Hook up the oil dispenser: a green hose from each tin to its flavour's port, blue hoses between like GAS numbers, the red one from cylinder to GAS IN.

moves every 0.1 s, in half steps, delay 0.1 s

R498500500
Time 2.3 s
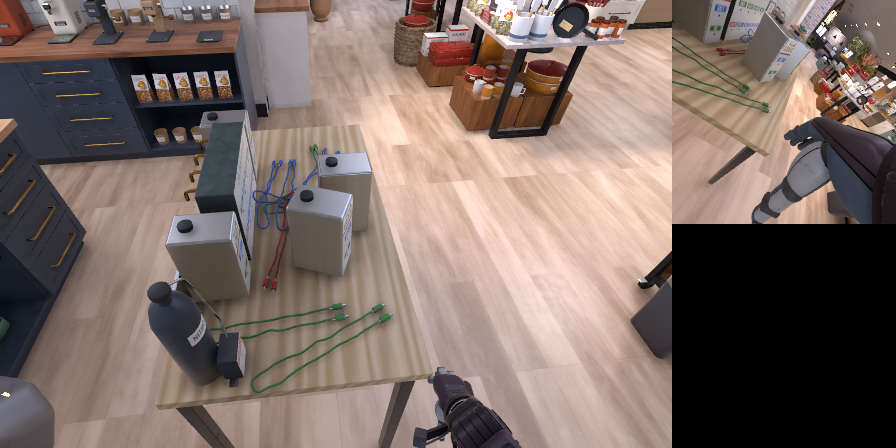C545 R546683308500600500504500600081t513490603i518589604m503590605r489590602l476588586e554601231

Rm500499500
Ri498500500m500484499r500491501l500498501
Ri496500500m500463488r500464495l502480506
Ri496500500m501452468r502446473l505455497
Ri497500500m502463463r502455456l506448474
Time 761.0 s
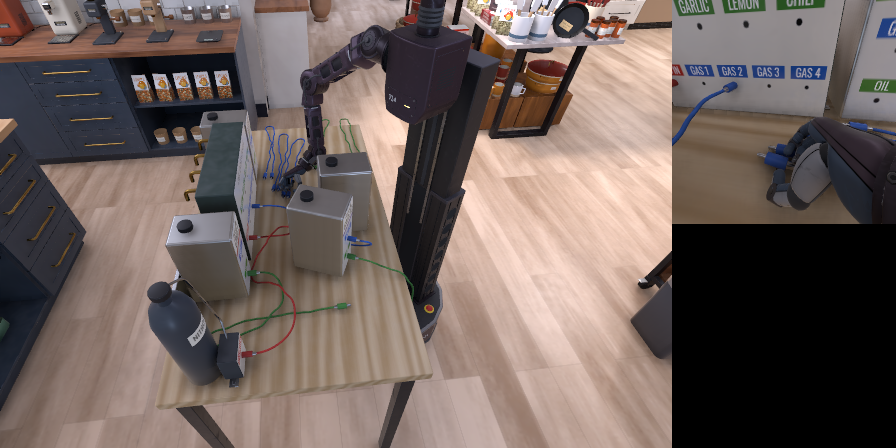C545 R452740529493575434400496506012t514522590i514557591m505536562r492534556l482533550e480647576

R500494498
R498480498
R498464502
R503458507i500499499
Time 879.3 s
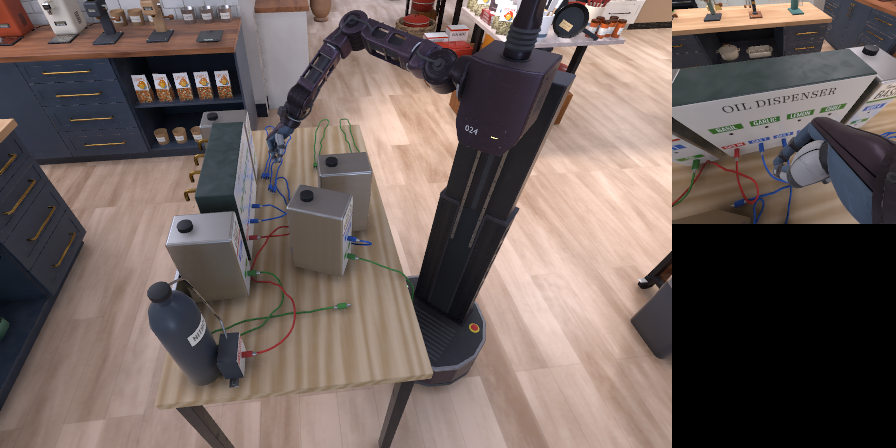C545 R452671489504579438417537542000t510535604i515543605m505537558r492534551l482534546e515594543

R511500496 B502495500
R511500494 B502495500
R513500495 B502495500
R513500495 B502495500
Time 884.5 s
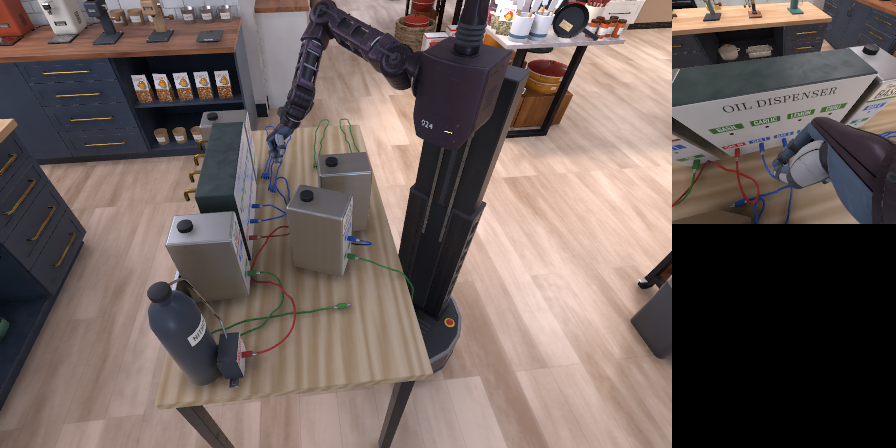C545 R452671489504579438418537543000t510533604i516540605m505537558r492534552l482534547e493590556

R517500495 B503493500
R517502493 B504491500
R519502492 B504491500
R519500492 B504492500
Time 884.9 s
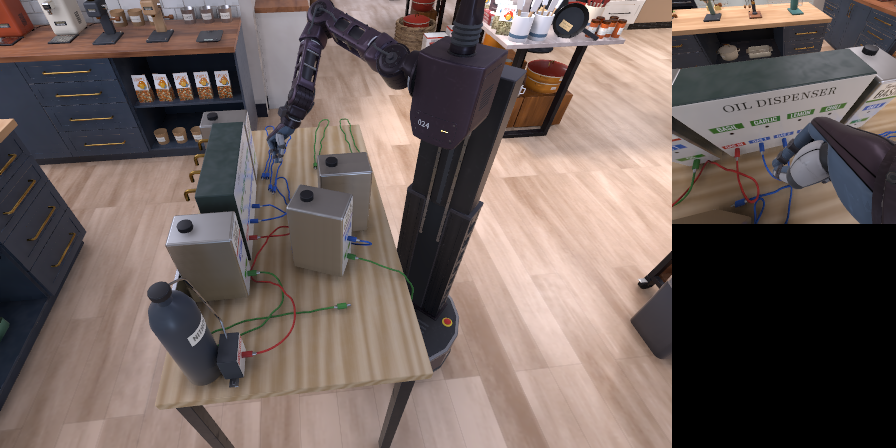C545 R452671489504579438417537542000t510533604i516540605m505537559r492534553l482534548e491590557

R515498493 B503494500
hold
hold
hold
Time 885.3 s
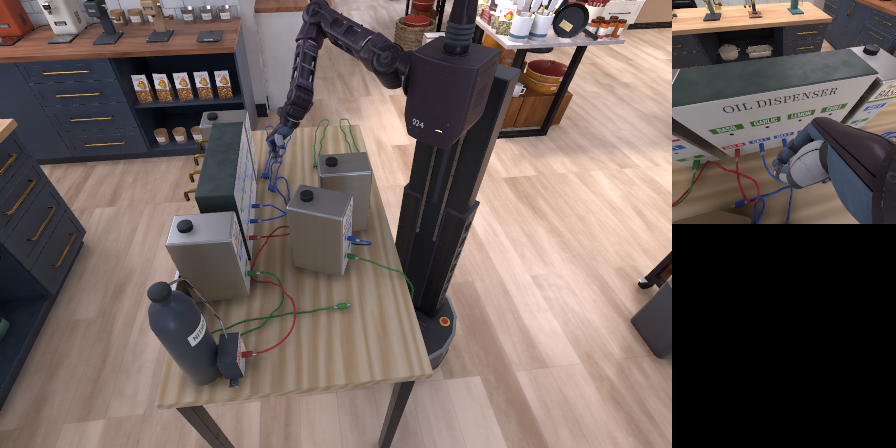C545 R452671489504579438417537542000t510533604i516540605m505537559r492534553l482534548e488590557

R504500499
hold
hold
hold
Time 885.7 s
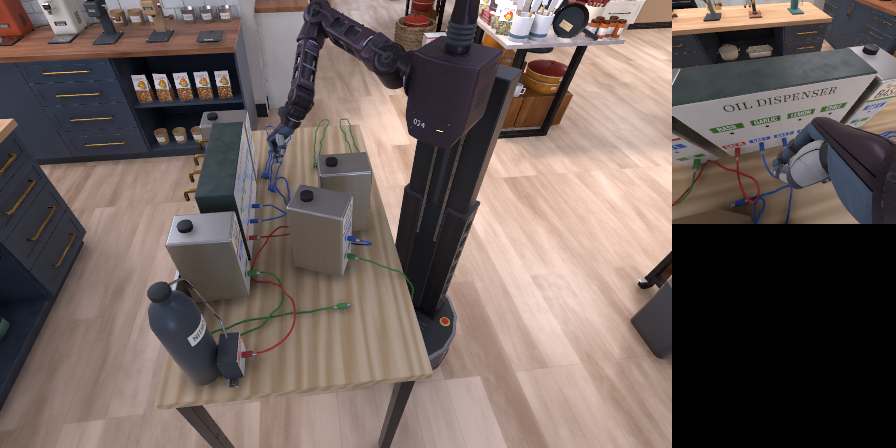C545 R452671489504579438417537542000t510533604i516540605m505537559r492534553l482534548e488590557

hold
hold
hold
Rt501503499
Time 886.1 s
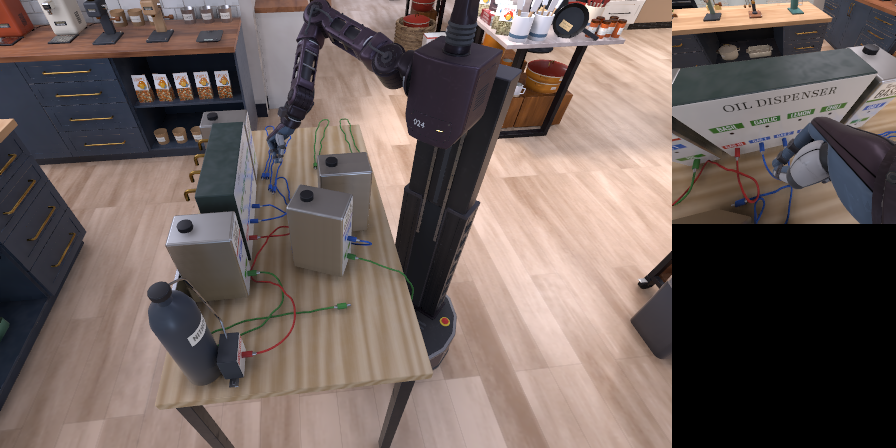C545 R452671489504579438417537542000t510533604i516540605m505537559r492534553l482534548e488590557

hold
hold
hold
hold
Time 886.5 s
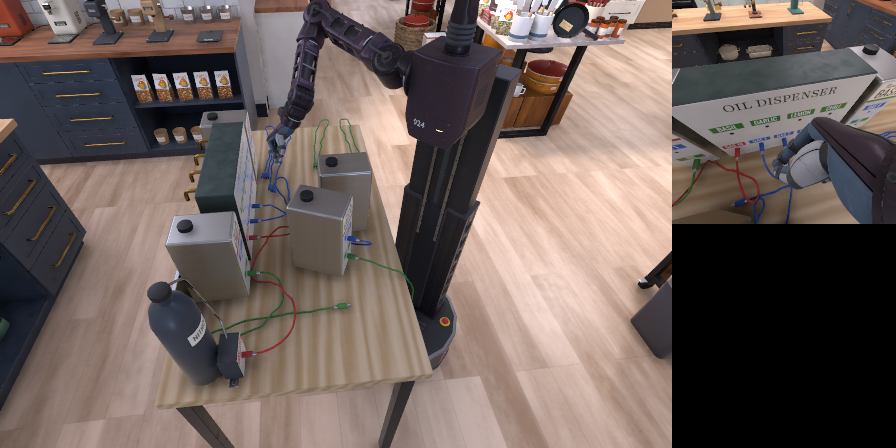C545 R452671489504579438417537542000t510533604i516540605m505537559r492534553l482534548e488590557

hold
Rr500500499l500500499
Rm500500499
hold
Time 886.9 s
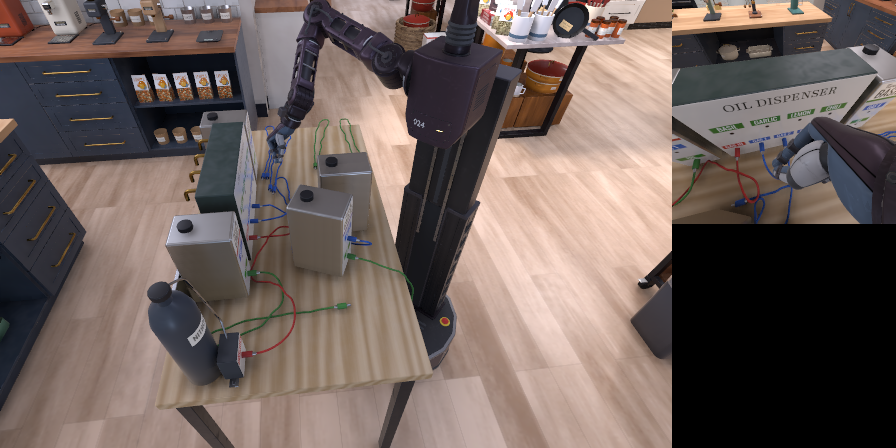C545 R452671489504579438417537542000t510533604i516540605m505537559r492534552l482534547e488590557

hold
hold
hold
hold
